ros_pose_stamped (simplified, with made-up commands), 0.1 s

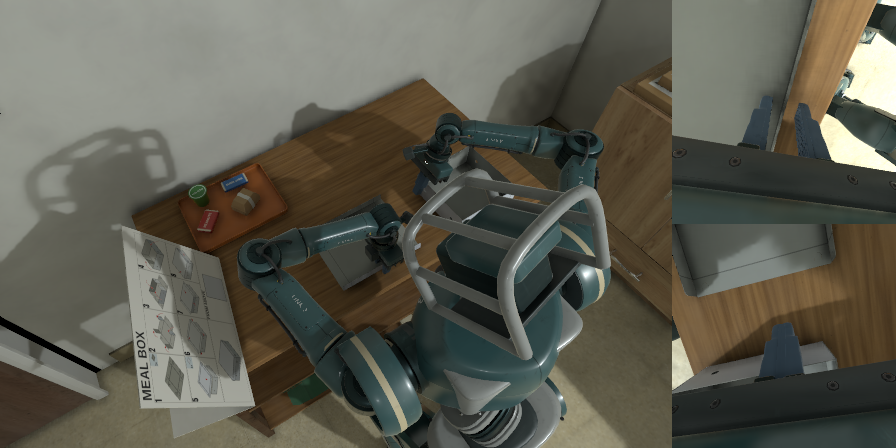R 465 -196 76, 1 34 -94, 100 -1 1, 0. L 343 2 26, 0 1 -100, -100 -1 0, 26. Base. Camera -115 317 1075, 51 -22 -83, -50 -86 -8
right_pose: {position: {x: 0.4646, y: -0.1957, z: 0.0756}, orientation: {x: -0.699, y: -0.694, z: -0.126, w: 0.121}}
right_gripper: {position: 0.0000}
left_pose: {position: {x: 0.3432, y: 0.0019, z: 0.0257}, orientation: {x: -0.710, y: 0.704, z: 0.006, w: 0.005}}
left_gripper: {position: 0.0260}
base: {forward: 0.0000, left: 0.0000, turn_left: 0.000}

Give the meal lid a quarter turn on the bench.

right_pose: {position: {x: 0.4644, y: -0.1954, z: 0.0755}, orientation: {x: -0.699, y: -0.694, z: -0.126, w: 0.121}}
right_gripper: {position: 0.0004}
left_pose: {position: {x: 0.3436, y: 0.0019, z: 0.0203}, orientation: {x: -0.710, y: 0.704, z: 0.005, w: 0.005}}
left_gripper: {position: 0.0008}
